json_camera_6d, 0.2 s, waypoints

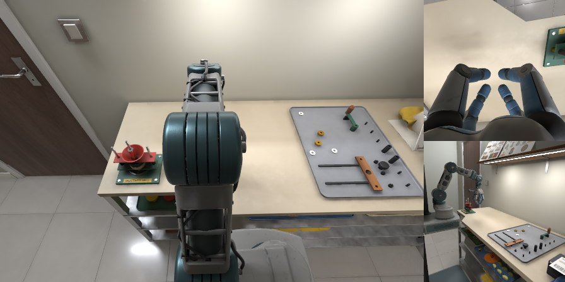R -14 2 711, 1 61 79, -62 -62 48, 29, tips 0 -23 157, 24 0 157, 0 25 156, -24 0 157. Base. Head -3 52. Camera 734, 0 -62 -78
{"arm": {"position": [-0.014, 0.002, 0.711], "rotation": [-0.788, 0.491, -0.371, -0.616, -0.621, 0.485], "gripper": 0.029, "thumb": [0.000, -0.023, 0.157], "index": [0.024, 0.000, 0.157], "middle": [0.000, 0.025, 0.156], "ring": [-0.024, 0.000, 0.157]}, "base": [0.000, 0.000, 0.000], "head": [-0.050, 0.899]}

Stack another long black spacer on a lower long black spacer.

{"arm": {"position": [0.052, 0.005, 0.718], "rotation": [-0.813, 0.472, -0.340, -0.581, -0.643, 0.498], "gripper": 0.022, "thumb": [0.000, -0.020, 0.156], "index": [0.019, 0.000, 0.155], "middle": [0.000, 0.019, 0.155], "ring": [-0.018, 0.000, 0.155]}, "base": [0.000, 0.000, 0.000], "head": [-0.049, 0.900]}
